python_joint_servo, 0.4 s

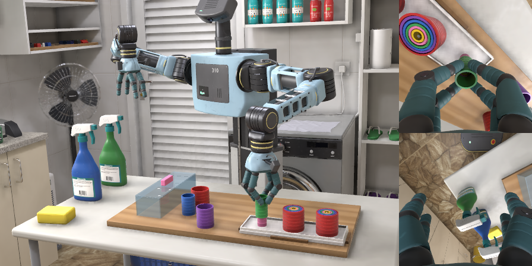R joints 113 52 -83 118 114 -105 -20, 373 -170 1168, 0 0 -100, 0 100 0, 112, tips 19 -66 131, 19 66 131, -19 66 131, -19 -66 131. L joints 85 89 -95 85 -88 79 -24, 405 557 940, 1 -1 -100, 94 -34 2, 4, tips 19 11 130, 19 -10 130, -19 -12 130, -19 14 131. Torso joints 735. Base. Camera 1339 1514 1414, -59 -78 -21, -79 61 -4
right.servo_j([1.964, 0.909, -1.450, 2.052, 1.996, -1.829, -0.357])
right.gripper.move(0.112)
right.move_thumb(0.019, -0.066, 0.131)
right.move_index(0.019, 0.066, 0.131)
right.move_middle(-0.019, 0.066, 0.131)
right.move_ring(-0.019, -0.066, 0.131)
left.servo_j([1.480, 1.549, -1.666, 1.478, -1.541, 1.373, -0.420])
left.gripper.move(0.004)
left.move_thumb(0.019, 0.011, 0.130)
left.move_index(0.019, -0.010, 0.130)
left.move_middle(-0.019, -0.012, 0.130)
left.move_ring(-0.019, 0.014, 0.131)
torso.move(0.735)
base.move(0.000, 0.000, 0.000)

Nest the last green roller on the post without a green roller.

left.servo_j([1.426, 1.533, -1.697, 1.462, -1.533, 1.287, -0.422])
left.gripper.move(0.000)
left.move_thumb(0.019, 0.003, 0.127)
left.move_index(0.019, 0.003, 0.124)
left.move_middle(-0.019, 0.002, 0.124)
left.move_ring(-0.019, -0.002, 0.124)
